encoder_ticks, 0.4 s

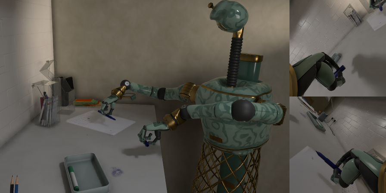R joints -48 62 -110 87 -78 -59 -38, 324 -504 51, 32 2 -95, 95 5 32, 1, tips 14 27 90, 16 44 92, 6 38 52. L joints 104 0 74 100 42 55 -92, 409 -142 59, 26 -19 -95, -75 58 -32, 2, tips 16 -28 90, 15 -46 92, 5 -38 53. Torso joints 517. Camera 1073 482 502, -69 -67 -27, -70 71 5
1497,2753,791,3033,1165,1373,1612,1,14,27,90,16,44,92,6,38,52,3237,2050,2890,3184,2524,2669,997,2,16,-28,90,15,-46,92,5,-38,53,517

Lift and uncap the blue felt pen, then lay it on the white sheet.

1522,2778,743,2934,1072,1390,1669,0,16,38,85,19,31,83,6,38,52,3181,1944,2917,3048,2554,2805,1034,0,16,-39,85,18,-35,84,5,-38,52,517
